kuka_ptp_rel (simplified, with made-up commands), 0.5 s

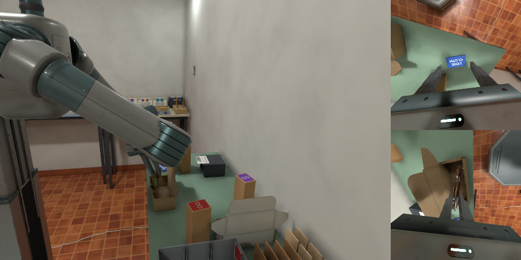R joints 61 18 -104 125 32 -88 38, 426 41 123, 33 15 -93, -92 29 -28, 18. L joints 26 48 -57 123 32 -92 84, 468 298 69, 22 10 -97, -39 92 0, 90. Torso joints 885. Base. Camera 381 -886 619, 21 93 -31, 98 -21 3

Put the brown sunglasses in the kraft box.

R: PTP_REL {A1 1.21, A2 -7.34, A3 -8.90, A4 -2.89, A5 -5.53, A6 -6.61, A7 -5.94}
R: GRIP(15.6)
L: PTP_REL {A1 0.06, A2 -0.11, A3 -0.05, A4 0.02, A5 -0.05, A6 -0.17, A7 0.05}
